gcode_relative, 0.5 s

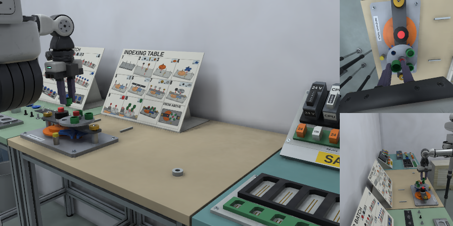R 567 307 142, 0 0 -100, 99 15 0, 26. Base. Camera -25 -594 368, 75 61 -26, 63 -78 -2

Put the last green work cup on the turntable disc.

G91 G1 X-7.1 Y11.4 Z-33.0 A0.0 B0.0 C0.0 S16.9
